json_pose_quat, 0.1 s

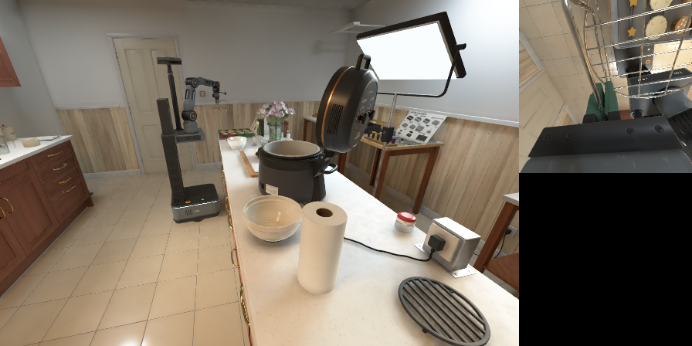R 389 270 313, 0 1 -100, -5 -100 -1, 4. Base. Camera 18 -2330 545, 29 87 -40, 95 -32 -1
{"arm": {"position": [0.389, 0.270, 0.313], "rotation": [0.003, -1.000, 0.026, 0.000], "gripper": 0.004}, "base": [0.000, 0.000, 0.000]}

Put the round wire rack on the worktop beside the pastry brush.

{"arm": {"position": [0.389, 0.271, 0.313], "rotation": [0.000, -1.000, 0.026, -0.002], "gripper": 0.000}, "base": [0.013, 0.000, -0.057]}
